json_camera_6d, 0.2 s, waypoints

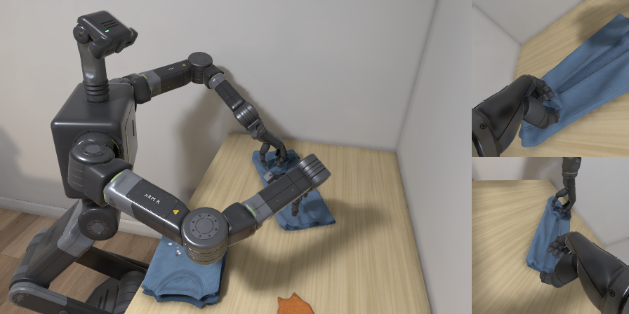R 169 144 1057, 1 84 55, -2 -55 84, 47, tips 15 16 124, 21 78 125, 4 78 125, -12 78 121, -28 80 109. L 134 23 1330, -3 85 53, -99 3 -12, 35, tips 15 -22 124, 21 -71 125, 4 -72 125, -13 -73 122, -28 -75 109. Base. Camera 791, -1 -84 -54
{"right": {"position": [0.169, 0.144, 1.057], "rotation": [-1.000, 0.020, -0.012, -0.021, -0.545, 0.838], "gripper": 0.047, "thumb": [0.015, 0.016, 0.124], "index": [0.021, 0.078, 0.125], "middle": [0.004, 0.078, 0.125], "ring": [-0.012, 0.078, 0.121], "little": [-0.028, 0.080, 0.109]}, "left": {"position": [0.134, 0.023, 1.330], "rotation": [0.117, 0.530, -0.840, -0.993, 0.035, -0.117], "gripper": 0.035, "thumb": [0.015, -0.022, 0.124], "index": [0.021, -0.071, 0.125], "middle": [0.004, -0.072, 0.125], "ring": [-0.013, -0.073, 0.122], "little": [-0.028, -0.075, 0.109]}, "base": [0.000, 0.000, 0.000]}

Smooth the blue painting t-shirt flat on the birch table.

{"right": {"position": [0.169, 0.144, 1.057], "rotation": [-1.000, 0.020, -0.011, -0.020, -0.545, 0.838], "gripper": 0.047, "thumb": [0.015, 0.016, 0.124], "index": [0.021, 0.078, 0.125], "middle": [0.004, 0.078, 0.125], "ring": [-0.012, 0.078, 0.121], "little": [-0.028, 0.081, 0.109]}, "left": {"position": [0.134, 0.044, 1.343], "rotation": [0.118, 0.533, -0.838, -0.992, 0.027, -0.122], "gripper": 0.036, "thumb": [0.015, -0.021, 0.124], "index": [0.021, -0.072, 0.125], "middle": [0.004, -0.072, 0.125], "ring": [-0.013, -0.073, 0.122], "little": [-0.028, -0.074, 0.109]}, "base": [0.001, 0.000, 0.000]}
